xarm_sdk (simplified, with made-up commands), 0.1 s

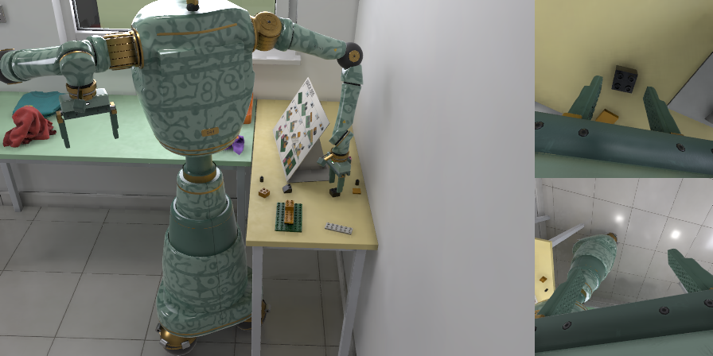R 361 -391 527, 1 0 -100, 0 -100 0, 110. L 215 471 48, -1 0 -100, -100 7 1, 55. Base. Camera 1621 -495 1233, -74 36 -57, 42 91 2
right.set_servo_cartesian([361.1, -390.9, 527.5, -179.7, -0.4, 0.1])
right.set_gripper_position(850)
left.set_servo_cartesian([214.9, 471.3, 48.4, 179.5, 0.2, -93.8])
left.set_gripper_position(428)
base.move(0.0, 0.0, 0.0)

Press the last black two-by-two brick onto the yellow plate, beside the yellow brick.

right.set_servo_cartesian([361.2, -390.8, 527.4, -179.7, -0.4, 0.1])
left.set_servo_cartesian([214.4, 470.6, 31.0, 179.6, 0.3, -94.4])
base.move(-0.1, 0.1, 0.0)
